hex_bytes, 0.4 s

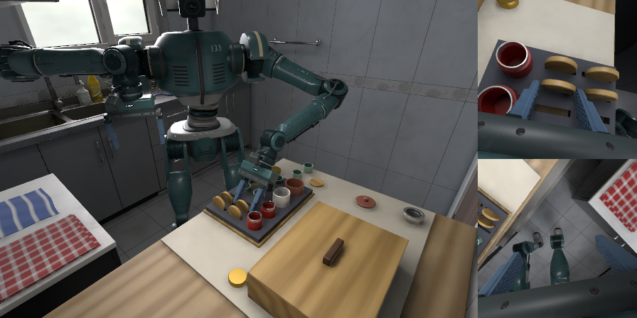R -277 288 636, 0 100 0, -98 0 -22, 110. L 6 487 607, -43 77 -47, -74 0 67, 52. Base. Camera 534, -1 48 88, 100 3 0

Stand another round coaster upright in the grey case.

8008008008008008000008DA7EF6A57FF7C278F86A800800800
